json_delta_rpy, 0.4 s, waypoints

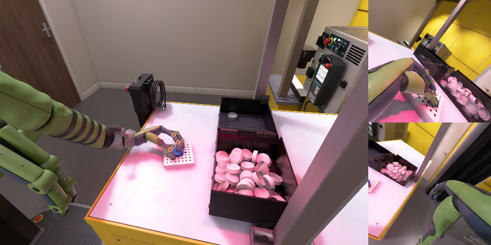R 568 -74 278, 0 0 -100, 100 0 0, 118, tips 15 -28 141, 23 110 144, 6 110 144. L 670 263 30, 89 -33 -31, -38 -91 -13, 29, tips 16 -15 146, 23 -47 143, 6 -71 144. Camera 803 -155 468, -19 78 -59, 98 21 -4

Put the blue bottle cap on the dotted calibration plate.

{"right": {"rotation": {"roll": -0.1, "pitch": -0.1, "yaw": 0.0}}, "left": {"position": {"x": 0.1, "y": 0.1, "z": 0.1}, "grip": 0.32, "thumb": {"thumb_x": 0.0, "thumb_y": 5.9, "thumb_z": -0.5}, "index": {"index_x": 0.0, "index_y": -6.3, "index_z": 0.0}, "middle": {"middle_x": 0.0, "middle_y": -5.0, "middle_z": -0.5}}}
